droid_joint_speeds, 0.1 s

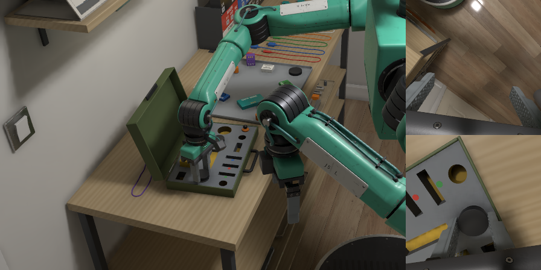R joints 85 3 -105 73 -91 74 -83, 605 84 52, 1 0 -100, 44 90 0, 42. L joints 111 97 -82 126 105 -114 49, 342 491 343, -1 0 -100, -30 96 0, 110. Torso joints 664. Base. Camera 295 1333 1118, 19 -79 -59, -98 -16 -10

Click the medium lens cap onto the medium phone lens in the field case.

[0.00, -0.01, 0.00, -0.02, 0.00, 0.01, 0.03, 0.48, 0.00, 0.00, 0.00, 0.00, 0.00, 0.00, 0.00, 0.00, 0.000, 0.000, 0.000, 0.00]
